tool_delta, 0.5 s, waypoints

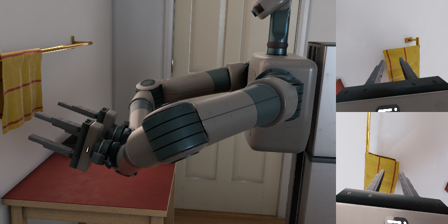R -322 281 1125, -94 -31 10, -31 95 3, 55. L -339 280 970, -95 -30 10, 30 -95 -3, 55. Base. Camera 539, 1 23 97, 100 -3 0

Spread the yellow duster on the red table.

R497519550512500500500 L498483546487500500501 B500500500
